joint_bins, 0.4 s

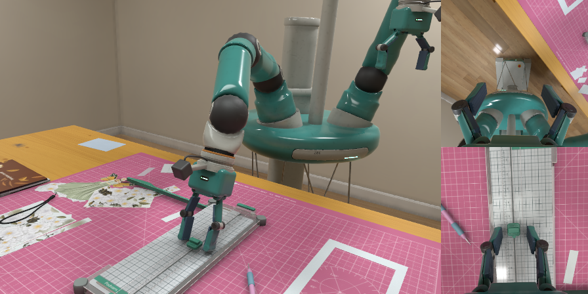R joints 24 59 51 -36 44 39, 658 -505 35, 27 -26 -93, -71 -71 0, 46. L joints -36 33 73 -16 86 39, 464 -3 330, 0 0 -100, 0 -100 0, 96. Torso joints 484. Camera 1196 -574 385, -93 18 -31, 18 98 4

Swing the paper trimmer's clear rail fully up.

128 128 127 128 128 128 0 128 128 128 128 128 128 255 128
